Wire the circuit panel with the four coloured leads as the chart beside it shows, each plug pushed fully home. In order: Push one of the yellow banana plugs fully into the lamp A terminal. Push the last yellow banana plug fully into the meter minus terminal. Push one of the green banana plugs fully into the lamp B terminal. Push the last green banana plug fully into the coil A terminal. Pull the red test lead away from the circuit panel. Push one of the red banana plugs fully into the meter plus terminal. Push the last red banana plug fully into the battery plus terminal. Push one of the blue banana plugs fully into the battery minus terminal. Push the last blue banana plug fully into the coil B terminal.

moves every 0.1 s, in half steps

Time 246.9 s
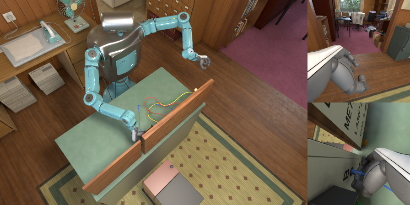C559 R501799355586551490450577459001t518535606i519557609m506546562e413766409 L617785504552571453433501426015t517474607i517432608m506457575e564732576

Rt500499500i500501500m500499501
Rt500499500
Rt500498500i500502500
Rt500497500
Rt500494500i499507499m500500502
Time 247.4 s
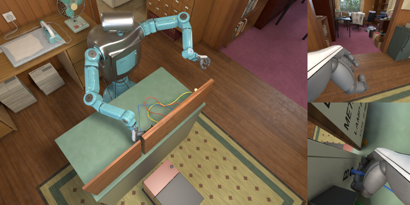C559 R501799356586551490450577459004t517532606i518559609m506545563e413766410 L617785504552571453433501426015t517474607i517432608m506457575e564732576

Rt499489500i498512499m500499506
Rt499486501i498515499
Rt499488502i499513499m500500506
Rt498494500m500500506
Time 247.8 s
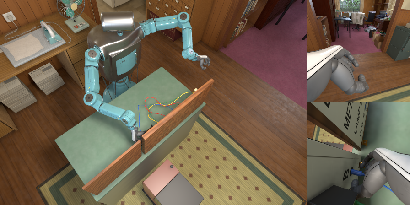C559 R501799356586551490450577459026t517518607i516575608m506544569e413766410 L617785504552571453433501426015t517474607i517432608m506457575e564732576

Rt499498500
hold
Rm500500502
Rm500500502
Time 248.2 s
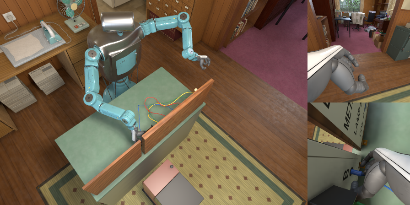C559 R501799356586551490450576459029t516516607i516578607m506543573e413766409 L617785504552571453433501426015t517474607i517432608m506457575e564732576

hold
Rm500500502
R496498501
R489494506e482492496
